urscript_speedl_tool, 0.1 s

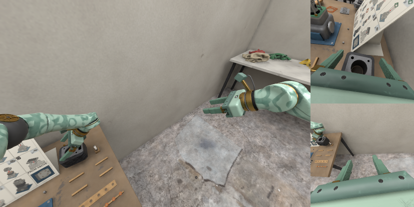R 231 333 359, -57 65 51, 65 -2 76, 60. L -472 568 293, -70 58 -41, -50 1 87, 108. Base. Head 0 41. Camera 692, 0 66 75, 100 0 0

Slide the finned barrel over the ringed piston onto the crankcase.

speedl(in_tool([0.000, 0.000, 0.000, 0.00, 0.00, 0.00]), a=5) # right
rq_move(116) # right
speedl(in_tool([0.003, -0.002, 0.009, -0.01, 0.01, -0.04]), a=5) # left
rq_move(5) # left
set_base([0.000, 0.000, 0.00])
set_head([0.00, 0.00])
